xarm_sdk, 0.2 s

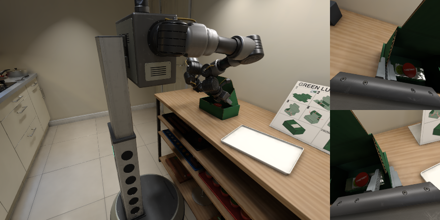R 555 -108 122, 78 0 -63, -1 -100 -1, 26. L 555 106 123, 78 2 -63, 3 -100 0, 2. Base. Camera -210 -781 499, 39 82 -42, 90 -43 -1
right.set_servo_cartesian([554.7, -107.8, 122.4, -179.0, -51.0, -1.4])
right.set_gripper_position(203)
left.set_servo_cartesian([554.9, 105.5, 122.5, 179.6, -51.3, 1.8])
left.set_gripper_position(19)
base.move(0.0, 0.0, 0.0)

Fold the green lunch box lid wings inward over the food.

right.set_servo_cartesian([536.7, -105.5, 136.2, -179.0, -51.0, -0.9])
left.set_servo_cartesian([554.3, 106.2, 120.6, 179.6, -50.9, 1.6])
left.set_gripper_position(3)
base.move(0.1, 0.0, 0.0)
